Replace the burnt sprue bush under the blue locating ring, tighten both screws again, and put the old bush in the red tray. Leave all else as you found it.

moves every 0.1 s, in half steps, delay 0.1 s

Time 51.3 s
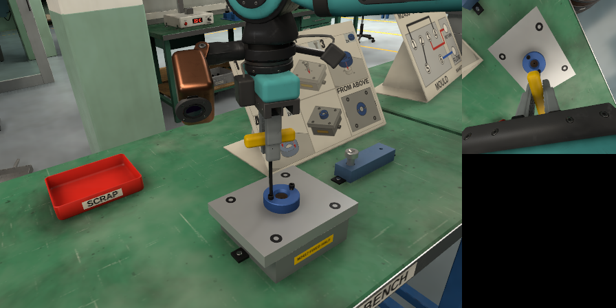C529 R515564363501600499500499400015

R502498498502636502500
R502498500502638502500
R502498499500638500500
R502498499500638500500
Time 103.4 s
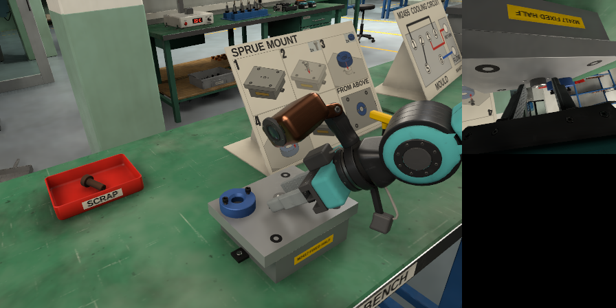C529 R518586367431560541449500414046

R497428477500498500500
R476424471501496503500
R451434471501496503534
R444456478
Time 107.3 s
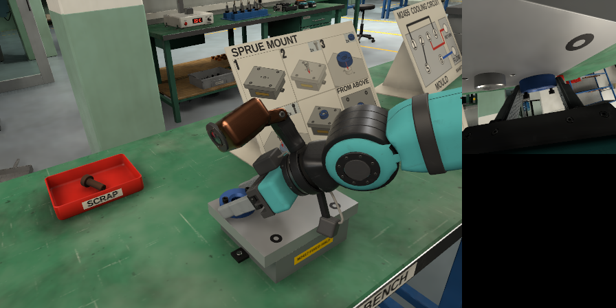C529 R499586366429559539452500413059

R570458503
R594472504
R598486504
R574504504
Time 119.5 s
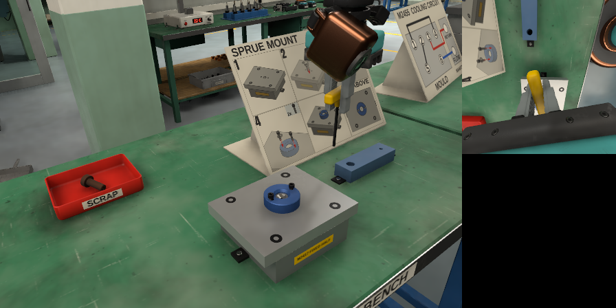C529 R544559388500600500580500440015

R413506417498416501500
R429510432498436501500
R448516450498456500500
R466518466500470500500
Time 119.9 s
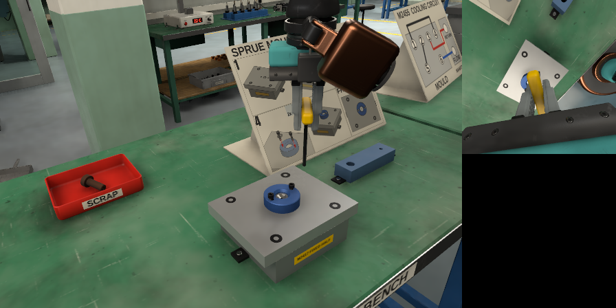C529 R528560373500600500600500492015

R481514479500482500500
hold
hold
hold
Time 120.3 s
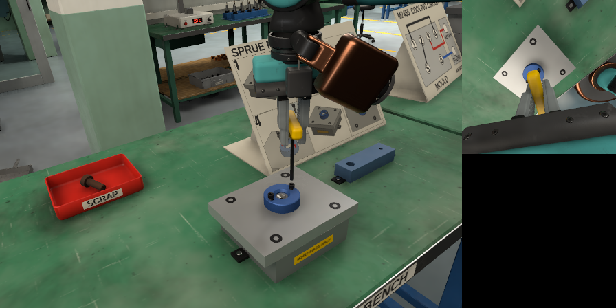C529 R524563369500600500600500503015

hold
hold
hold
R504498502
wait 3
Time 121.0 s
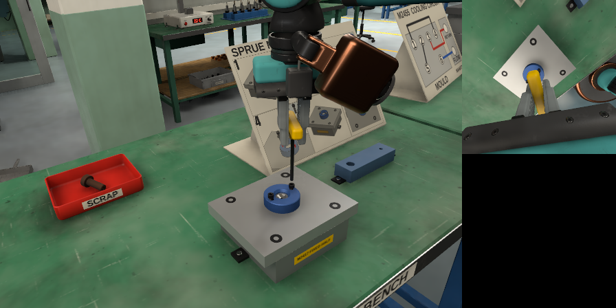C529 R524563370500600500600500503015

hold
R502500498
R502504498
R502508498
R502508498
R502508498
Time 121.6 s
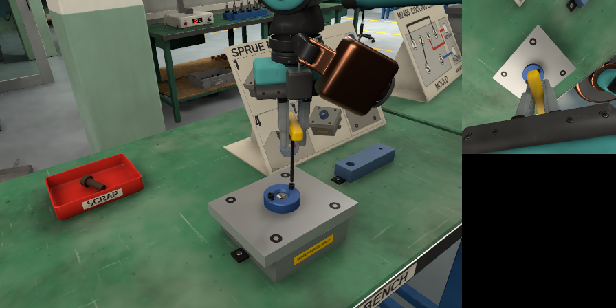C529 R524564369500600500600500503015

R502508498
hold
hold
hold
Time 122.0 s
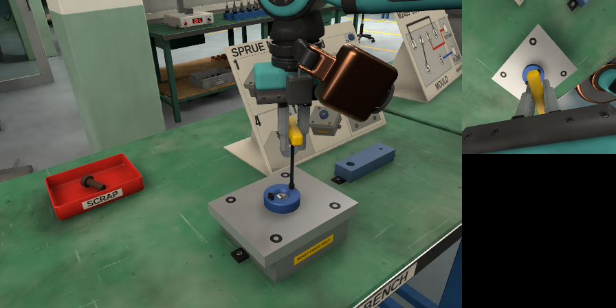C529 R524566369500600500600500503015

hold
R502498500500544500500
R502498500500588500500
R502498500500622500500
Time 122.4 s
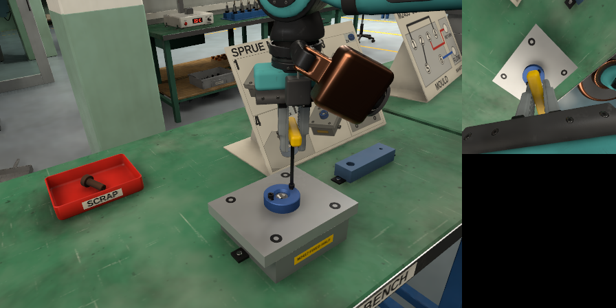C529 R524566369500600500598500482015

R502498500500630500500
R502498499501632502500
R502498499501634502500
R503498500501634501500
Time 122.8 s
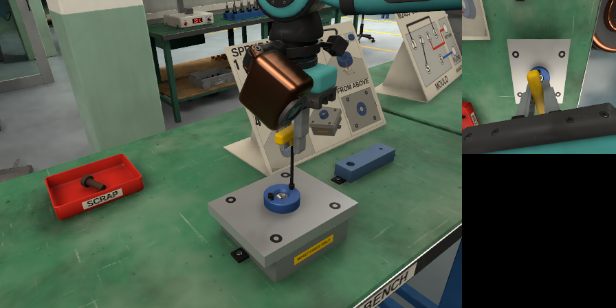C529 R524566369500600500558500418015

R503498500500634500500
R502498501500632500500
R502498500500632500500
R502498500502632500500
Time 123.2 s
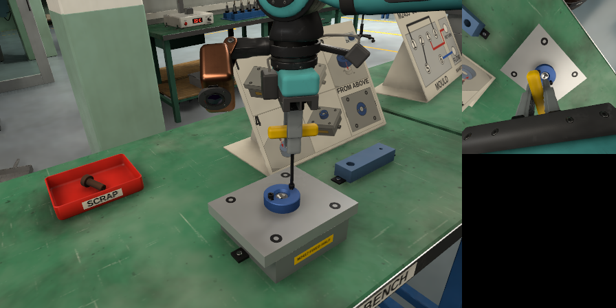C529 R524566369500600499483499402015

R502498500502634500500
R504498499502634499500
R502498499500634500500
R503498500500632500500
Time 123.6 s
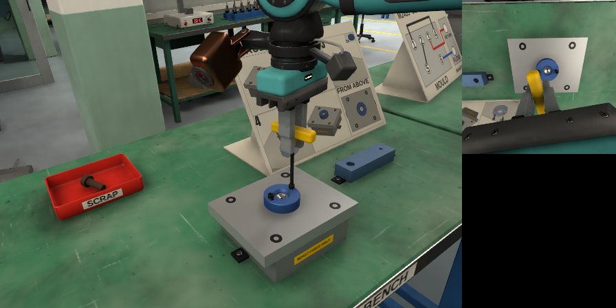C529 R524566370500600499418499443015

R503498499501632498500
R503498499501632498500
R502498498502634498500
R502498498502634500500
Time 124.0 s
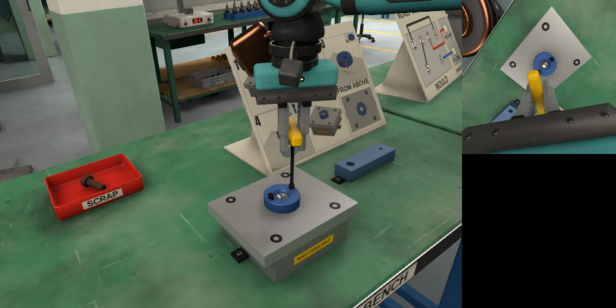C529 R524566370499600500402500518015

R502498498500632498500
R502498499499632498500
R502498499499632498500
R501498499500632500500
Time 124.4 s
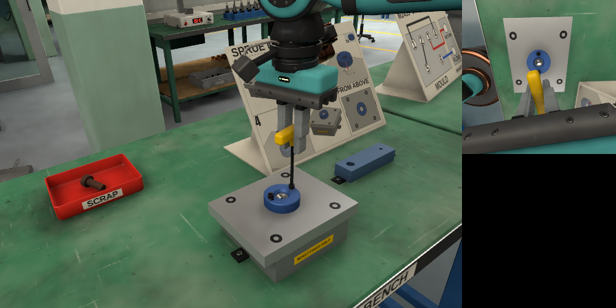C529 R524566369500600500444500583015

R503498499500632500500
R503498499500634500500
R502498498498626500500
R502494500500590500500
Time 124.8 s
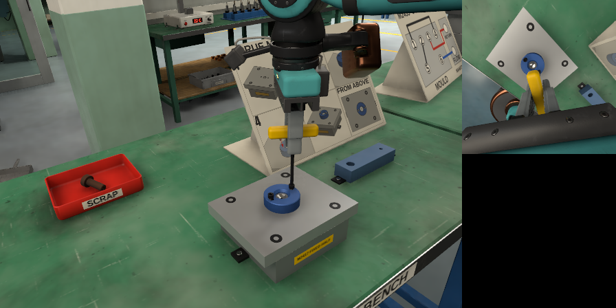C529 R524566369500600500518500598015

R502492500
R502488499
R502486499500496500500
R502488499500456500500
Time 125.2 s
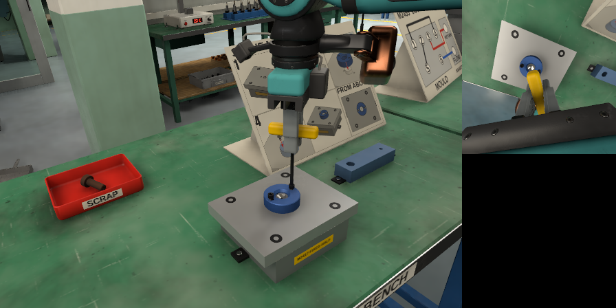C529 R524565369500600500538500593015

R502494499500412500500
R502496499500378500500
R502496500500366500500
R502496500502364500500
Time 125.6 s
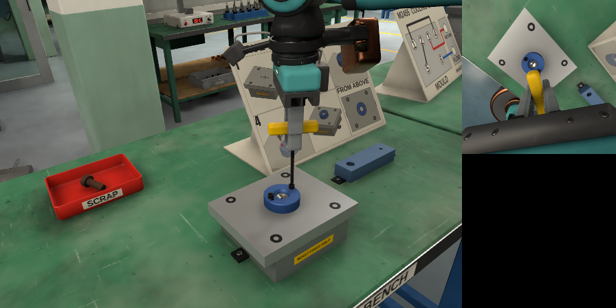C529 R524564369500600500478500598015

R502498498502364500500
R501498498502364501500
R501498498500362500500
R501498499500362500500
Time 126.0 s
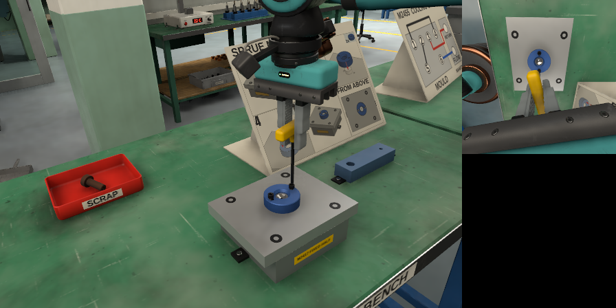C529 R524564369500600500420500560015

R502498499500362500500
R502496499499362503500
R502496500498362502500
R502496500500362502500
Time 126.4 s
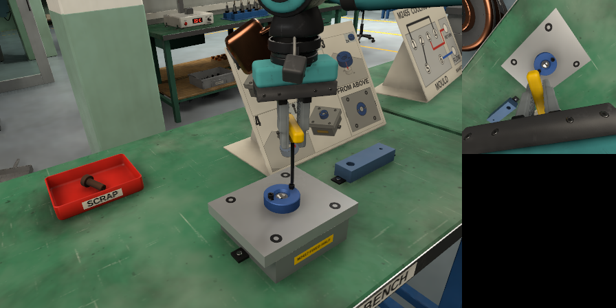C529 R524564369500600500404500472015

R502498499500364500500
R501498498500364500500
R501498498500362500500
R502498499498362501500
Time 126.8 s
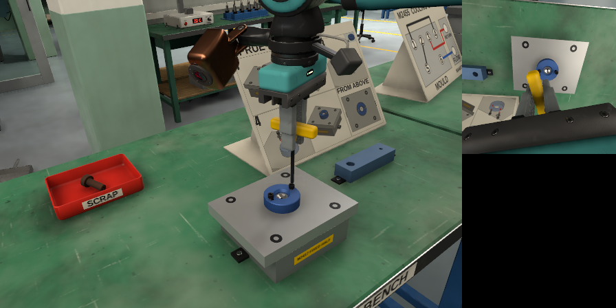C529 R524564369500600501454501411015

R502498499498362501500
R502498499498362501500
R502498500500362500500
R502496498500362500500
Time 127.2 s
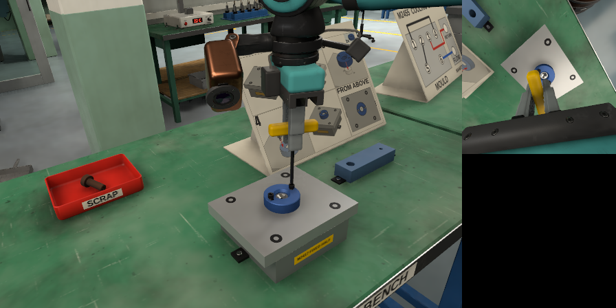C529 R524564369499600500534500406015

R503496499501364498500
R501496498501364498500
R501498499501362499500
R502498499499362498500
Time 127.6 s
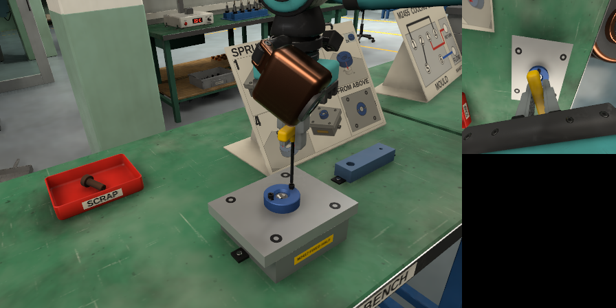C529 R524564369500600501587501451015

R504498498499370498500
R502500500500408498500
R502504500500452500500
R502506500500484500500
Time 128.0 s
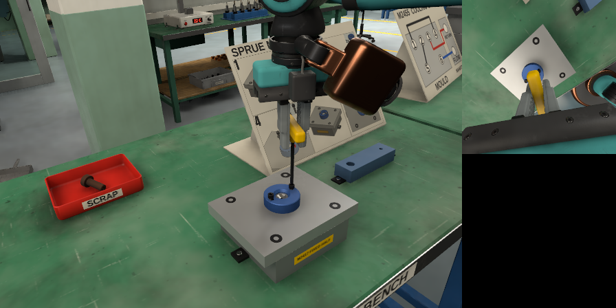C529 R524564369500600500599500517015

R502508498
hold
hold
hold
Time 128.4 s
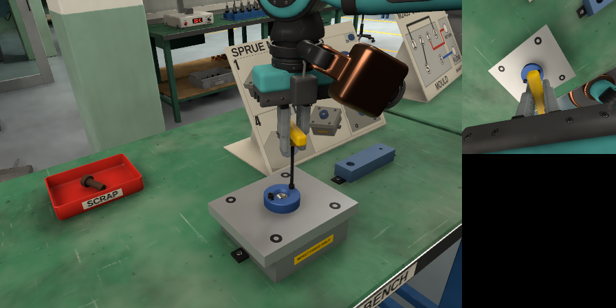C529 R524566369500600500598500520015

hold
R502498500500546500500
R502498498500590500500
R502498498500626500500
R502498500500634500500
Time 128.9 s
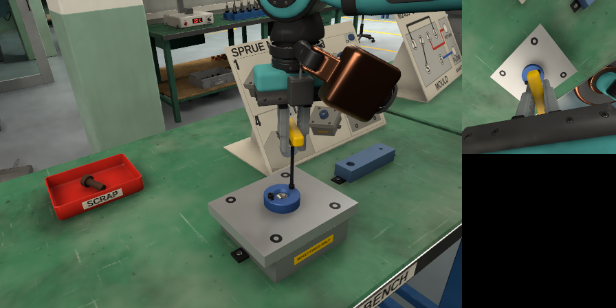C529 R524566369500600500600500499015

R502498500498636500500
R502498499498638501500
R502498499500638500500
R503498500500638500500
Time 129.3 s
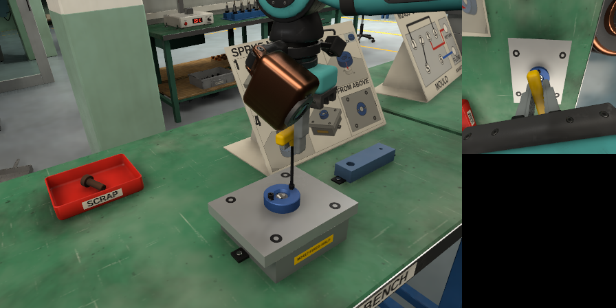C529 R524566369500600499561499421015

R503498499500638500500
R503498499500638500500
R502498498502638500500
R502498498502636500500
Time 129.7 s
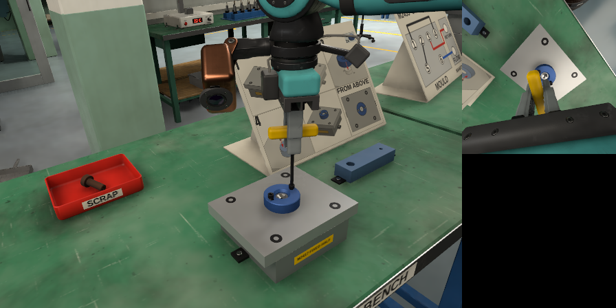C529 R524566369500600499483499401015

R502498499502636499500
R502498499500638500500
R503498500500638500500
R503498500500638500500
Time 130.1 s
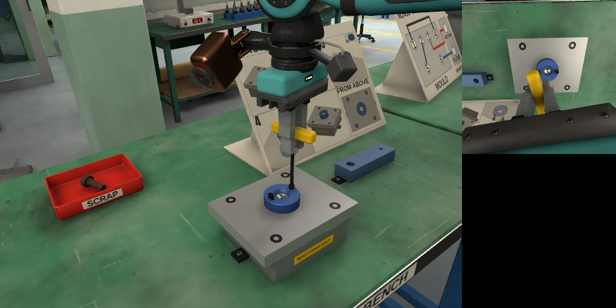C529 R524566369500600500423500436015

R503498499501638498500
R502498499501638498500
R502498498500638498500
R502498498500636498500
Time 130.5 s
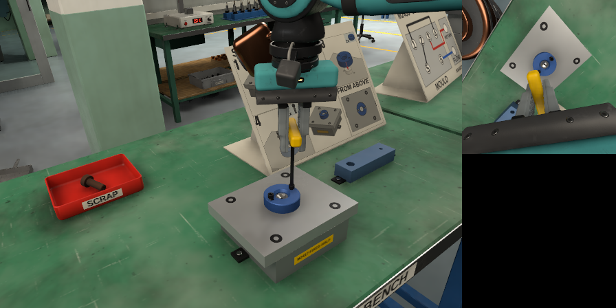C529 R524566370499600500403500523015

R502498499499636498500
R502498499499638498500
R501498499500638500500
R501498498500638500500
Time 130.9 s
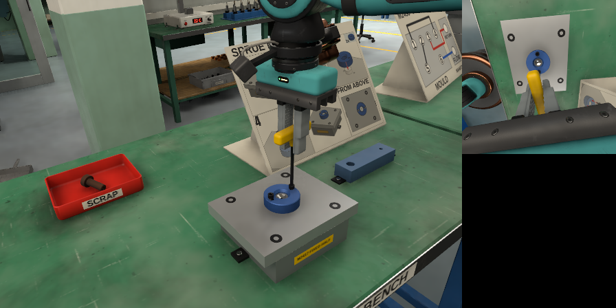C529 R524566369500600500450500586015

R503498499500638500500
R502498498498630500500
R502494498498592500500
R502492500
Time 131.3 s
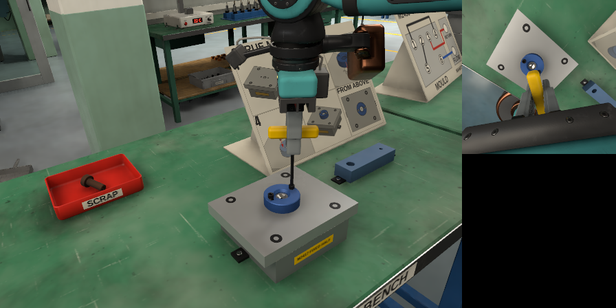C529 R524566369499600500518500598015

R502488499499516498500
R502486499500496500500
R502488499500456500500
R502494499500410500500
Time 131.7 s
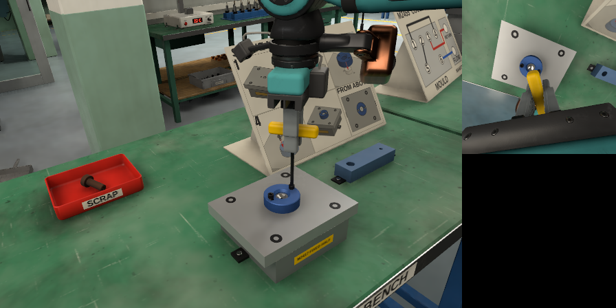C529 R524565369500600500537500593015

R502496499500378500500
R502498500502366500500
R502498498502364502500
R502498499501364502500
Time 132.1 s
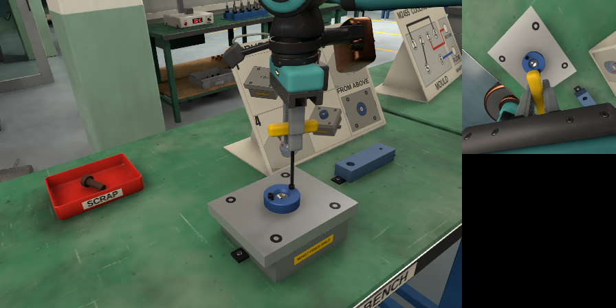C529 R524564370500600500468500595015

R503496499500364500500
R503496500500362500500
R500498500500362500500
R502498499501362502500
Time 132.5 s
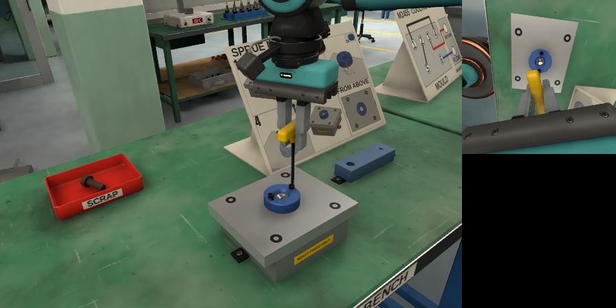C529 R524564369501600500409501542015

R502498499501362502500
R502496498500362502500
R502496498500362502500
R501498498499364502500
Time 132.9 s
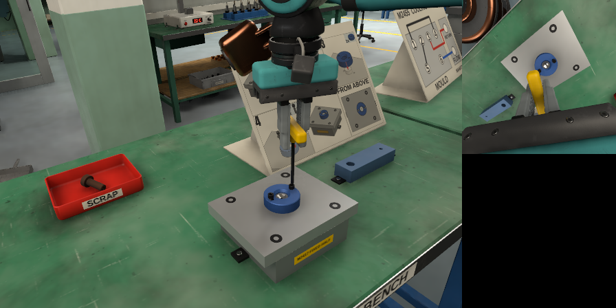C529 R524564369500600500404500472015

R501498498500364500500
R501498498500364500500
R502498499500362500500
R502496499500362500500
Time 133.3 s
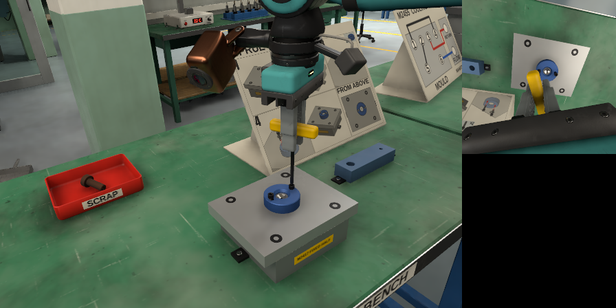C529 R524564369500600501454501411015

R502496499498362499500
R502496500498362498500
R502498500498362500500
R503498499500362500500
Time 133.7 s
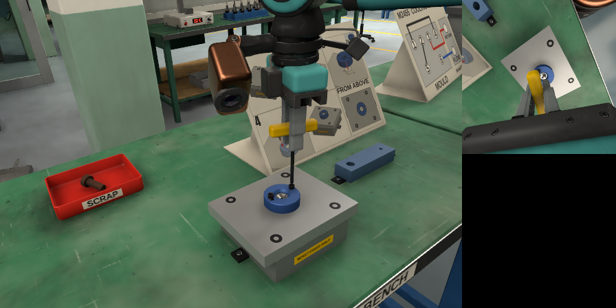C529 R524564369500600500543500410015

R503498499500362500500
R501498499501362499500
R502498499500364500500
R502498499500370500500
